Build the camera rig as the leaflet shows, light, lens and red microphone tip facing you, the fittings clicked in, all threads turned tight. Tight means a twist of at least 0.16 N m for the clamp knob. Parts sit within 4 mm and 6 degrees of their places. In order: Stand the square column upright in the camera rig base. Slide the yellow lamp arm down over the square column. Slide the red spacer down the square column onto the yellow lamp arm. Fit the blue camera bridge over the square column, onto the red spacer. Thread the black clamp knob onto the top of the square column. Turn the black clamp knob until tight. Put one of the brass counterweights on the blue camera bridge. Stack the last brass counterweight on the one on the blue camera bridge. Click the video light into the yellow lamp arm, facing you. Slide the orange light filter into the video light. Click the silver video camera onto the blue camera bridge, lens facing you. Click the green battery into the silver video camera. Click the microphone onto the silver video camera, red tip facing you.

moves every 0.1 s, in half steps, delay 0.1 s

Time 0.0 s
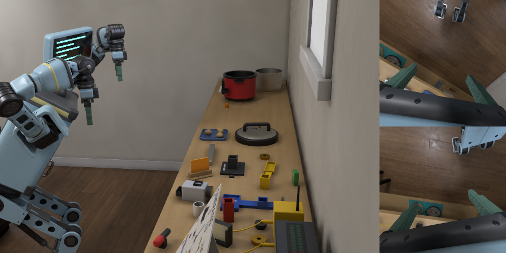C519 R403633651501600500477500597110e342597607 L418614749500600501477499597110e378596804

hold
R500494500e506502493 L500494500
R497480499e515498483 L497478499e495478498
R497464499e520486479 L497462499e490460496
R500452500e517474484 L497452499e489454494
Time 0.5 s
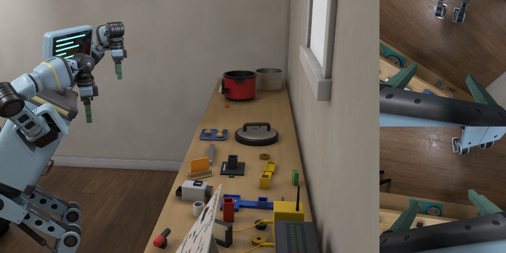C519 R403629651501600500476500597110e343597606 L418611749500600501477499597110e377594803

R500450500e516468491 L500450500e492456490
R500454500e512468493 L503454501e493458492
R503466501e512470491 L503466501e493460499
R503482501e512482491 L503484501e497474503
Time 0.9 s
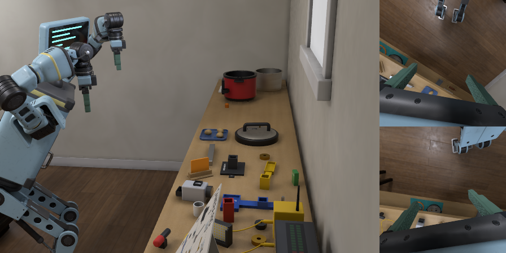C519 R403619651501600501477500597110e347591603 L418600749500600501477499597110e375584801

R503496501e509496494 L503498501
hold
hold
hold
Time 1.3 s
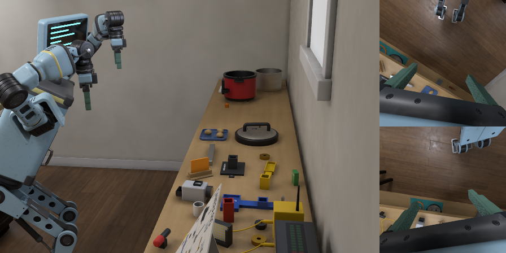C519 R404618651500600501477499597110e349589602 L418600749499600501477499597110e375580802

R501500497500502500500
R508510488507516495500
R519520477513532490500
R528532467521546487500
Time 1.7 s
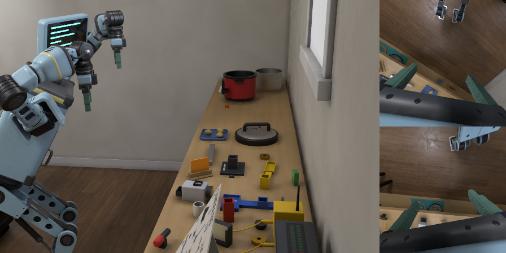C519 R405619649503600504485497599110e348590601 L418599749499600501477499597110e375580802

R535538462527558487500
R537540464535564484500
R538534465537566481500e453572469
R536520471541564479500e436552485
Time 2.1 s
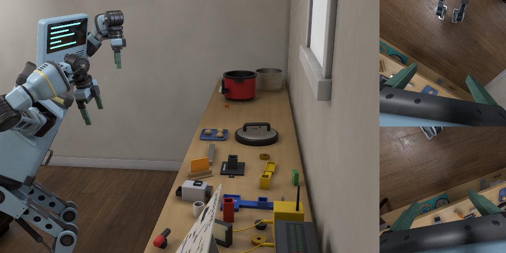C519 R411626642516597519521478595110e344605592 L418599749499600501477499597110e375580802

R531502475546560475500e419542496
R517472478551548467500
R501446482551530460500
R491446504535490464500
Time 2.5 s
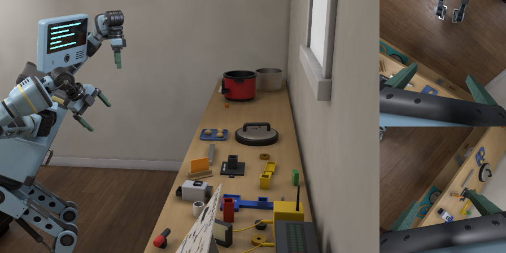C519 R418626636546580537549442565110e327616590 L418599749499600501477499597110e375581802

R489466532516452470500
R507506562502430484500
R524542581493424499500
R530564596487426510500
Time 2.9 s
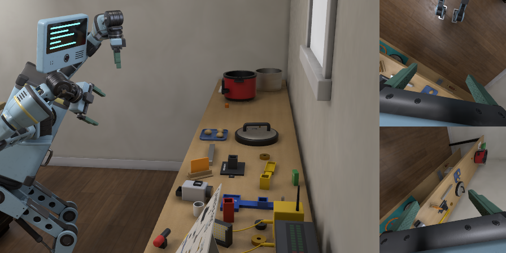C519 R417620642547562563519423561110e330629587 L418599749500600501477499597110e375580802

R526570602483434516500
R518564598477446518500
R513554592473458517500
R510538584464476512500e661530558 Le500498500
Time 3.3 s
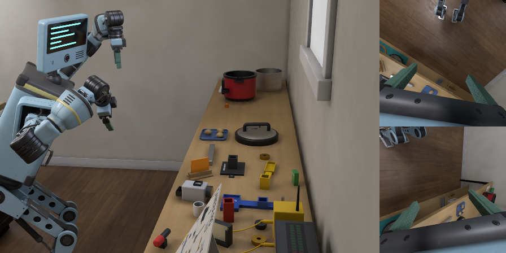C519 R422636666502575566490434575110e365633587 L418599749500600501477499597110e375580802

R511516575455496505500e646502573
R507494555457512496500e609482568
R506482530472520490500e564480547
R504480509486516491500
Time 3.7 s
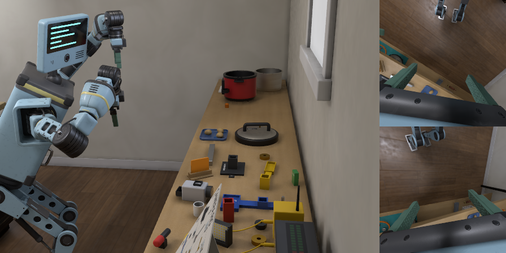C519 R424639680497590544490456589110e396635602 L418599749499600501477499597110e375580802

hold
hold
hold
R500500500
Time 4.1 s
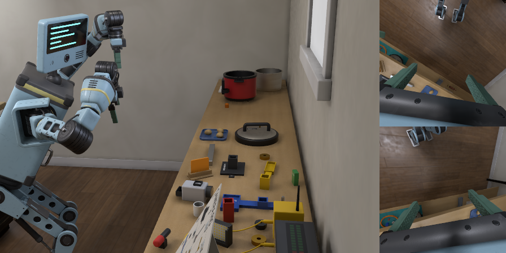C519 R425636681504593538495463593110e400633605 L418599749499600501477499597110e375580802

L496504512
L489512532501500497500
L481520559500500496500
L471526585500500494500
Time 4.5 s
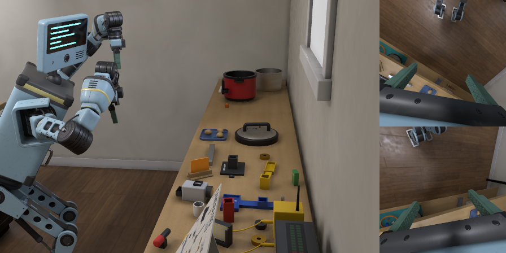C519 R425636681504592538495462593110e399633605 L417601752500600501477499597110e374581806

L466532604501500493500
L464536614503500490500e453524618
L463538616503500490500e442530614
L461538617501500493500e437538607
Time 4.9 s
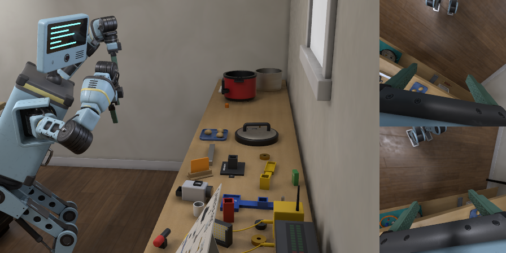C519 R425636681504592538495462592110e399633605 L409608777508600502477500597110e367585830

L461540617501500493500e434548600
L461538617503500490500e427552592
L462536614503500490500e425558582
L465534611503500492500e424558569
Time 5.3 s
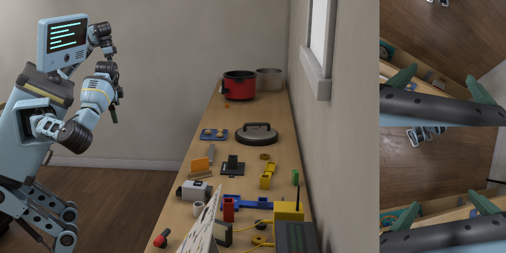C519 R425636681504592538495462592110e399633605 L401617803515599503477500597110e351595853

L468532597504500494500e432554555
L474526579502498495500e441546541
L482518557500498496500
L487512538
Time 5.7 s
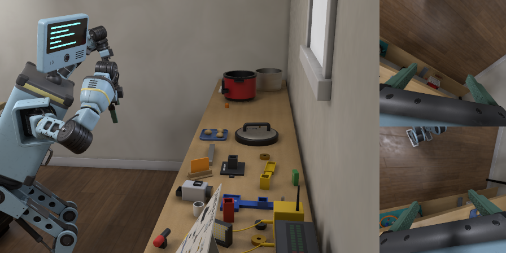C519 R425636681504592538495462592110e399633605 L394623822520598504476500597110e336607866

L493506520
hold
hold
hold
B502500499
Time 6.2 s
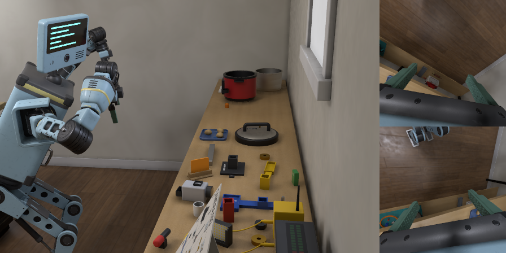C519 R425636681504592538495462593110e399633605 L393624826520598505476500597110e332611868

B508501496
B517502491
L505502502 B527503486
B535503481
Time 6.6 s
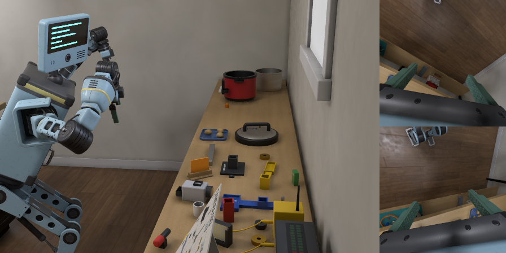C519 R427636681505592538496462593110e401633605 L397624826521598505478500597110e337611869

B543504478
B550504474
B555504471
B560505468
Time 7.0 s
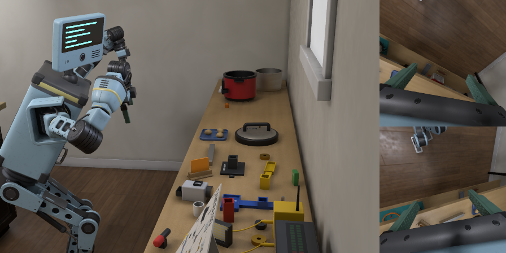C519 R441636679507592537502462593110e410633605 L421624826521598503484500599110e364611872

B564505466
B567505465
B568505464
B569505464
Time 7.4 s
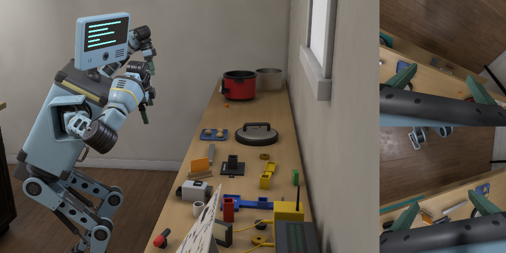C519 R460636675510592537510462592110e424633604 L453624823521598501493500600110e405611874

B568505464
B566505465
B562505467
B557505470
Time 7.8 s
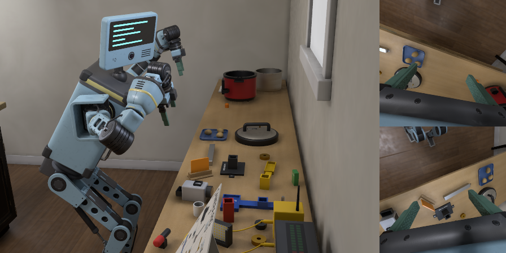C519 R483636668514593535521462590110e439633601 L492624816521598499504500600110e450611872

B552505473
B545504476
B538503480
B530503484
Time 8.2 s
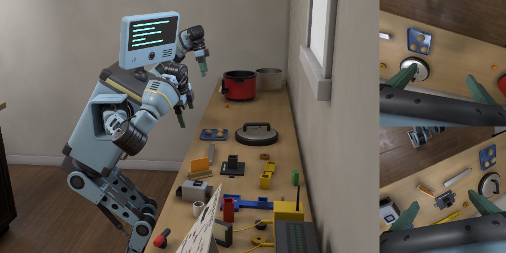C519 R500636660517592534529462588110e450633597 L523625807520598497513500599110e484611867

B522502488
B512501493
hold
hold
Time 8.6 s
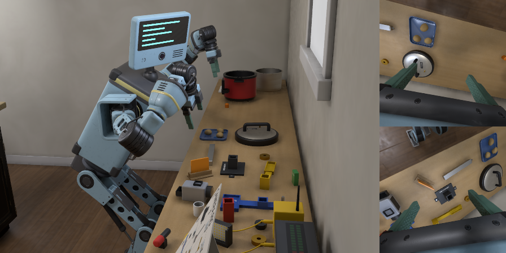C519 R509636655518593533533462587110e455633596 L539625801520598496518500598110e499611863

hold
hold
hold
hold
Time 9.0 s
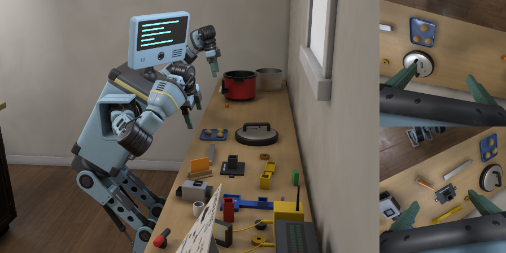C519 R508636656519592533533462587110e454633596 L537624801520598496518500598110e499611863

hold
R502510516499490504460
R507520532497478509460
R512528545496464513460
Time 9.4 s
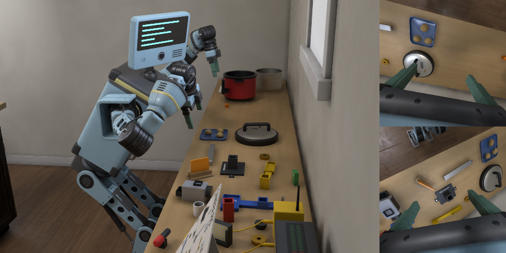C519 R508636656518593533532463587108e456634596 L538624801520598496518500598110e499611863

R512534554492452517460e568492528
R511538561489442520471e571472536 Le501500499
R512538565486436520500e575462546 Le499500501
R515538565485434519500e581458557 Le500500500
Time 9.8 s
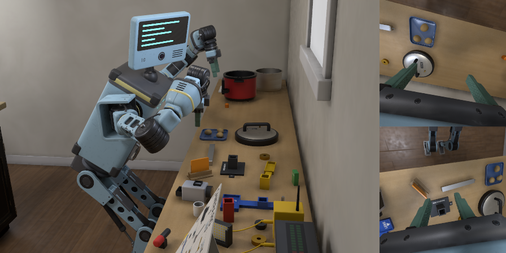C519 R511643666498595531508469595051e470632602 L538624801520598496518500598110e499611863

R518538562483434517500e578454566
R519536561480434514500e574448576
R520536562479432510500e572442590
R522534563477432509500e565440600
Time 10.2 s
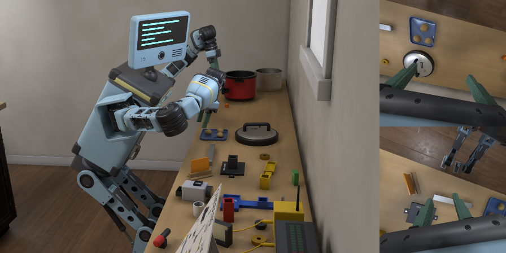C519 R515653682471595508458480589043e488621617 L538624801520598496517500598110e499610863

R525532563477432506500e555436610
R527534561476432502500e541432616
R529534559476432499500e534444620
R526534553479436496500e528472603
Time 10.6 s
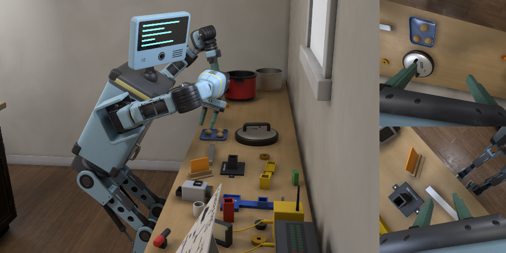C519 R520660696471592475419491558043e500608641 L538624801520598496517500598110e499611863

R523538545482442496500e518480588
R519538530487454496500e511488564
R513536515491468497500e509502537
R506530506496484499500
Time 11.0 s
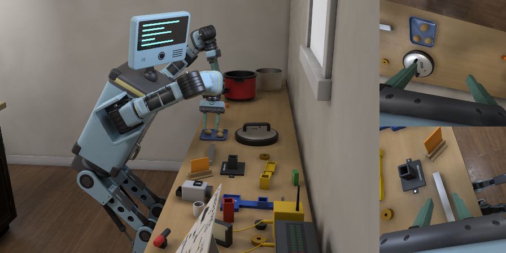C519 R525667705487588454403498523043e505602661 L538624801520598496518500598110e499611863

R501522501
R500514500
R499508501
R500504500
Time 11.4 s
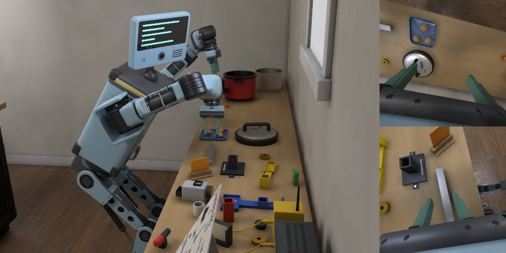C519 R526673706494586450401500513043e506605663 L538624801520598496518500598110e499611863

hold
hold
hold
R499514501
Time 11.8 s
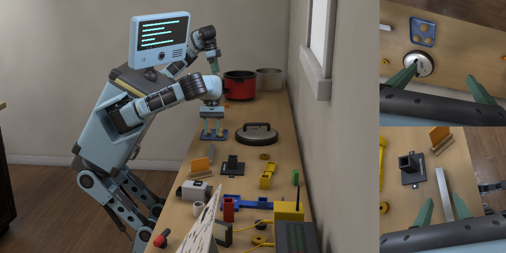C519 R526674706493587450401500513043e506605663 L538624801520598496518500598110e499611863

R499530501500498500500
R500546503
R500554503
R499556501e511526508
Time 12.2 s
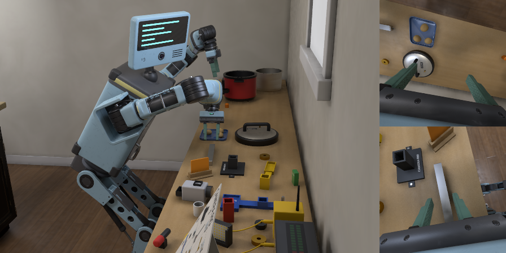C519 R526680707494587450401500512043e508608663 L538624801520598496518500598110e499611863

R499556501e510524510
R500550500
R500542500
R501530501
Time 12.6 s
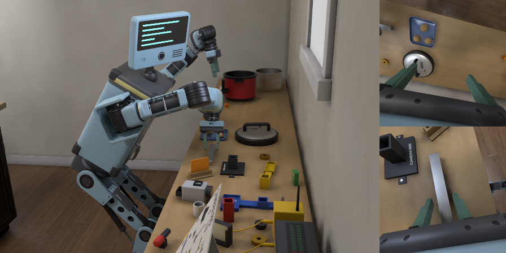C519 R525693707494586450401500512043e510614665 L538624801520598496518500598110e499611863

R501520501
R500510500
hold
hold
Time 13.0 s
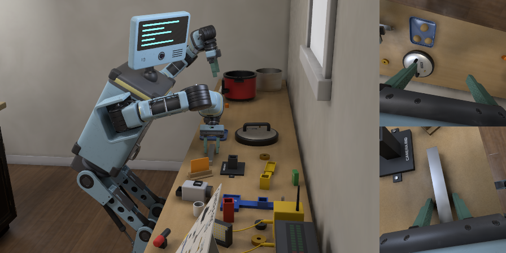C519 R526697707494587450401500512043e511617666 L538624801520598496518500598110e499611863

R500500500500498500470
hold
hold
hold
hold
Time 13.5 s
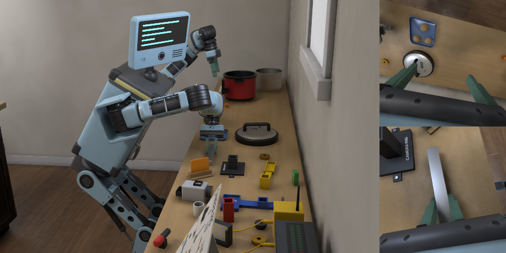C519 R526697707494587450401500511024e511617666 L538624801520598496518500598110e499611863

hold
R500484500
R499464499501500499500
R500440494513502498500
R501420487525502497500e470452431
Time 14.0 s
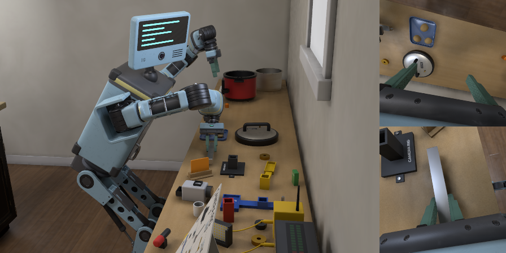C519 R526695707495587450401500511024e510615665 L538624801520598496518500598110e499611863

R504406473538502495500e454450399
R504398459544502495500e439462376
R505400443547502495500e428482368
R506408433545502494500e420500371
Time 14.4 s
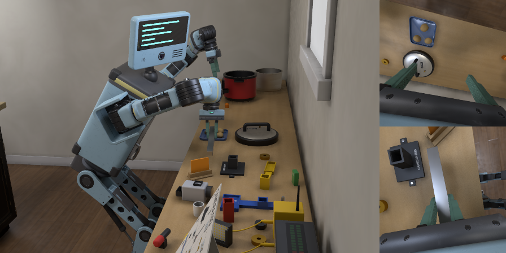C519 R526677703497596471401500512024e501606644 L538624801520598496518500598110e499611863

R509416425545502494500e414518376
R509424416548502494500e408530388
R510434409548502494500e406540399
R512440405545502494500e412542419
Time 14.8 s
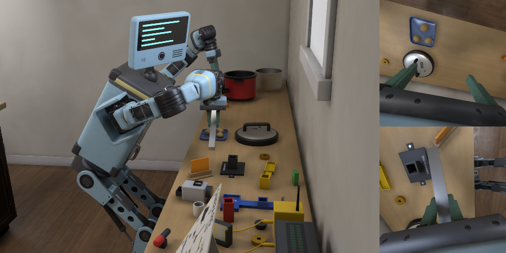C519 R528657688501600506401500514024e482609617 L538624801520598496518500598110e499611863

R510448409541502493500
R509458419537502494500
R506482439528502497500
R505506460518502498500
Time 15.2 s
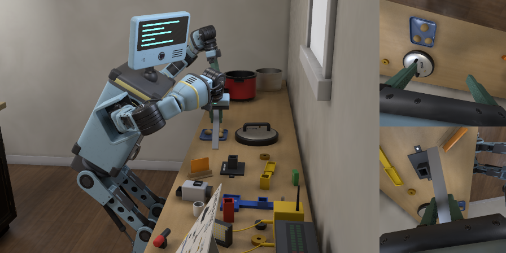C519 R530643665507591542401501516024e465618602 L538624801520598496518500598110e499611863

R504518482
R500518494501500499500
R499514501
R500508500
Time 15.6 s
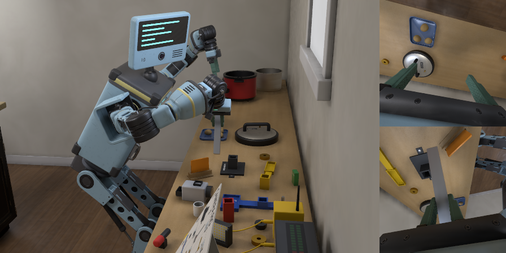C519 R531646660509587549401500516024e461623599 L538624801520598496518500598110e499611863

hold
R500500500
hold
hold
R516500513508500500500
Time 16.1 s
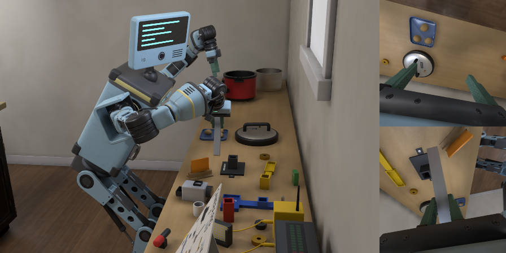C519 R531647660509587549401501516024e461623599 L538624801520598496518500598110e499611863

R533502527516500498500
R548506539523500497500e528506511
R556508546527500495500
R553512543525500494500
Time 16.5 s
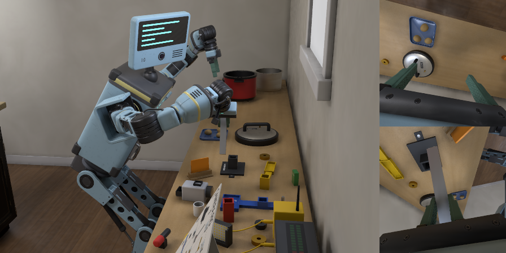C519 R539648666510580560401500516024e465624601 L538624801520598496518500598110e499611863

R546516536523500494500
R534520525517502497500
R521522515510502498500
R510520510504500499500
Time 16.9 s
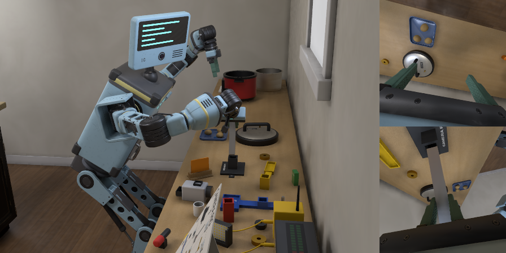C519 R548653673512570571401500517024e471629603 L538624801520598496518500598110e499611863

R501518504503500500500
R499510499508500497500
R498502490517500497500
R496502476531500494500e470528482
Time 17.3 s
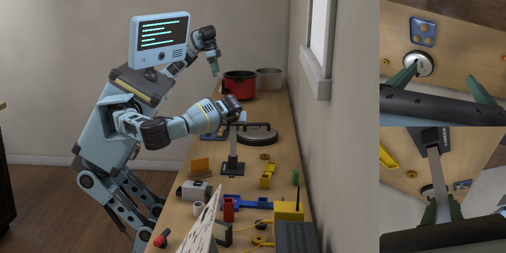C519 R548655674513567573401501517024e471632603 L538624801520598496518500598110e499611863

R494504466540500494500
R495510473530500495500
R498514490
R501508499
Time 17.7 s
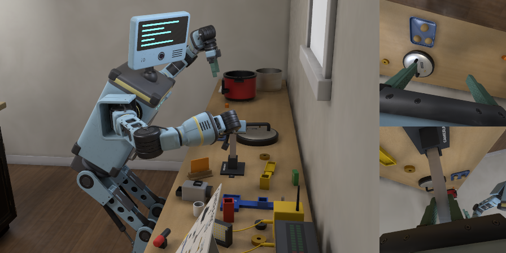C519 R547656668515550586401500517024e465638599 L538624801520598496518500598110e499611863

hold
hold
hold
R500512500501500499500
R499524499
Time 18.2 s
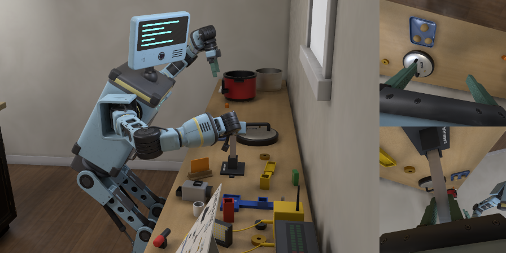C519 R547657667514549586401500517024e465639599 L538624801520598496518500598110e499611863

R500532497503500500500
R501532499
R500530500
R500522500
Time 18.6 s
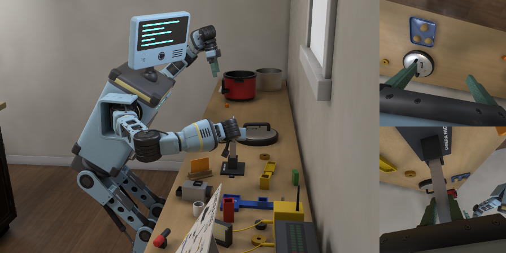C519 R547664667514548587401500517024e464642599 L538624801520598496518500598110e499611863

R500512500
R500506500
hold
hold
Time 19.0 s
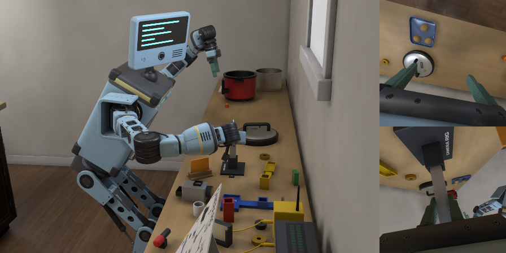C519 R547667667515548587401500517024e464643599 L538624801520598496518500598110e499611863

hold
R500504500500500500515
hold
hold
hold
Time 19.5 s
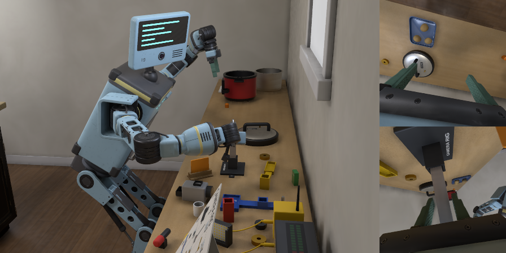C519 R547667667515548587401500517039e464643599 L538624801520598496518500598110e499611863

R499496493
R497488480
R494478463e489486494
R491470446e480482492
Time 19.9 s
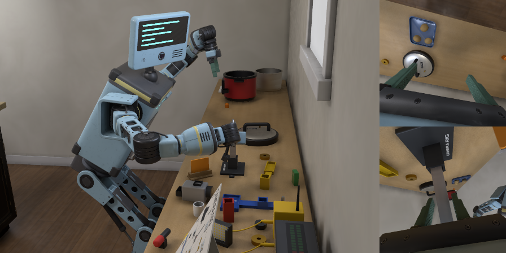C519 R547666665515548587401500517039e464643599 L538624801520598496518500598110e499611863

R498464445496516501506
R509462456486544506500
R519460469479562507500
R524460476480566509500
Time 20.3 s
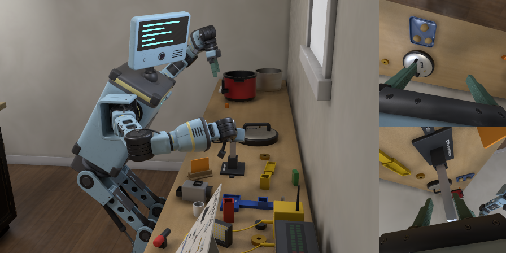C519 R546660655522551583403499526045e456638596 L538624801520598496518500598110e499611863

R528462480482568513500
R534466483485566516500e501460504
R537466483486566517500e518454510
R539470483487568519500e538452518
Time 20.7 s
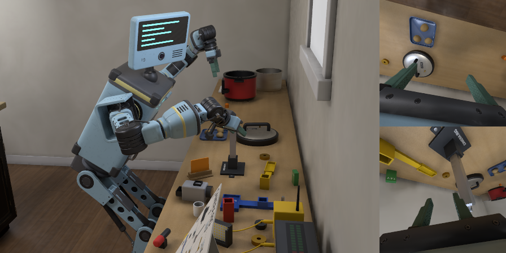C519 R552651650553564555428500569045e452631595 L538624801520598496518500598110e499611863

R542476483489572520500e553448526
R548488483492574523500
R548500483496572524500
R545516483499572524500
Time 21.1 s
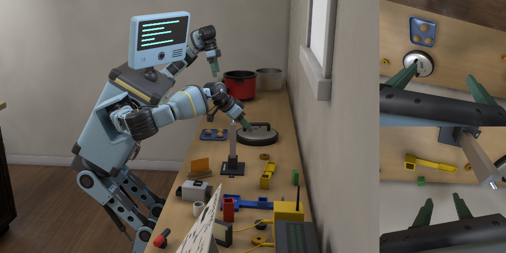C519 R561645646562576519471500596045e463620601 L538624801520598496518500598110e499611863

R538528484500572523500e573466554
R532538487504572521500
R527540487507572521500
R523546488510572521500
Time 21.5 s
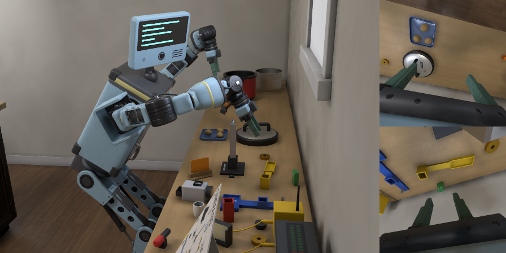C519 R571650642547587485531500595045e479613612 L538624801520598496518500598110e499611863

R518548493514570520500e559504555
R516548496517570517500
R513548496517570514500
R514550497519570513500
